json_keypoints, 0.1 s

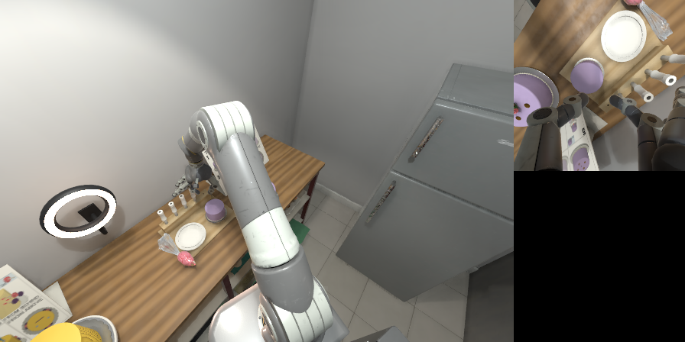R 677 29 216, 1 3 -100, 46 89 3, 36, tips 0 -31 176, 30 124 157, 0 28 178, -30 124 157. Base. Camera 11 116 962, 62 -35 -70, -50 -87 0
{"arm": {"points": [675.1, 26.1, 336.2, 663.8, 4.3, 215.5, 689.6, 54.2, 217.1], "thumb": [0.0, -31.1, 176.0], "index": [30.3, 124.5, 157.1], "middle": [0.0, 28.4, 177.9], "ring": [-30.3, 124.4, 157.1]}, "base": [0.0, 0.0, 0.000]}

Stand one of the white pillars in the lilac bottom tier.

{"arm": {"points": [682.4, 78.5, 337.1, 672.6, 55.9, 216.3, 695.0, 107.7, 218.0], "thumb": [0.0, -31.0, 176.3], "index": [30.3, 125.0, 156.4], "middle": [0.0, 28.8, 177.7], "ring": [-30.3, 125.0, 156.4]}}
